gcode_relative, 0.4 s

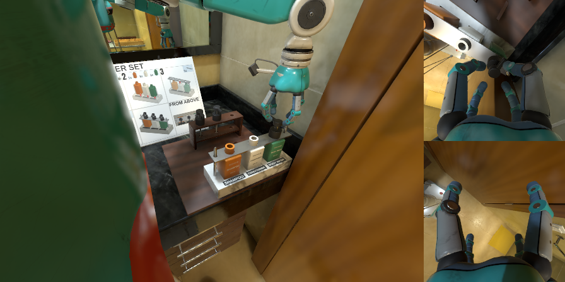R 236 -437 626, 56 -3 -83, -7 -100 -1, 126, tips 0 -73 123, 72 0 123, 0 72 123, -72 0 123. L 476 302 191, 2 0 -100, 30 95 0, 44, tips 0 29 123, 28 0 123, 0 -28 123, -28 0 124. Base. Head 58 38. Camera 121 73 407, 42 67 -62, 85 -53 0

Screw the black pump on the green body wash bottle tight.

T2 G91 G1 X0.0 Y0.1 Z0.5 A-0.4 B0.6 C47.4 S43.9
